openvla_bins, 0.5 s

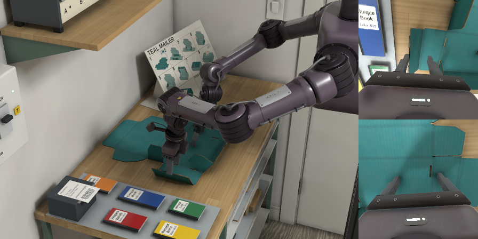R 73 65 2139, -22 78 58, 33 -50 80, 100. L -21 161 1883, -6 81 59, 39 -52 76, 49. Base. Camera 1199, -1 -85 -53

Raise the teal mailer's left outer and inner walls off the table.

127 128 129 128 128 128 232 132 147 153 128 128 128 105 128 128 127
